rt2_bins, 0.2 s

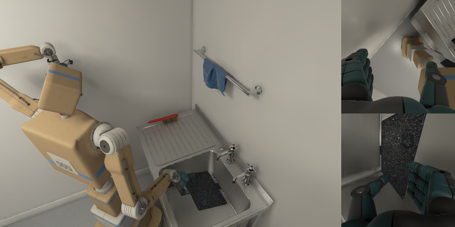R 302 -475 785, 41 -34 -85, -68 51 -53, 56, tips 0 -42 180, 43 40 184, 14 40 184, -14 40 184, -43 40 184. L 279 341 1447, 0 0 -100, 0 -100 0, 156, tips 0 97 180, 43 -93 183, 14 -93 183, -14 -93 183, -43 -93 183. Camera -364 -722 2098, 67 35 -66, 41 -91 -7

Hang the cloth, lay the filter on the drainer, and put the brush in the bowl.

0 133 125 146 110 121 142 168 128 128 128 128 127 128 128 128 128 128 128 128 128 128 128 128 128 128 128 128 128 0 128 128 128 128 128 128 128 128 128 128 128 128 128 128 128
